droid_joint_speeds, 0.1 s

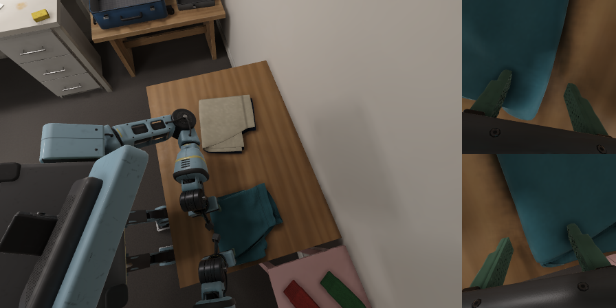R joints 106 44 -102 127 63 -72 -6, 405 -144 820, 17 11 -98, 98 5 17, 69. L joints 89 25 -86 122 54 -90 7, 384 29 822, 19 -13 -97, -98 -6 -18, 66. Torso joints 411. Base. Camera 446 -76 1763, 8 34 -94, 98 -21 0

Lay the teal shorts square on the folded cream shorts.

[-0.03, 0.03, 0.00, -0.01, -0.02, 0.06, -0.03, 0.40, 0.00, 0.01, 0.00, 0.02, 0.01, -0.01, 0.01, 0.40, 0.000, 0.000, 0.000, 0.00]
